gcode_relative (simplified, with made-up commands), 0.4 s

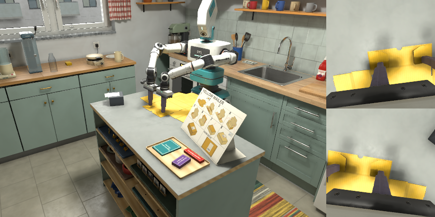R 588 -82 21, 6 1 -100, -2 -100 -1, 0. L 593 80 22, 7 0 -100, -3 -100 0, 0. Base. Camera 1634 1331 808, -58 -70 -43, -77 64 0

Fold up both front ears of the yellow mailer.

T1 G91 G1 X0.7 Y-40.7 Z-0.3 A-0.3 B-0.1 C2.5 S0.0
T2 G91 G1 X-5.4 Y-40.7 Z0.1 A0.0 B0.3 C2.3 S0.0
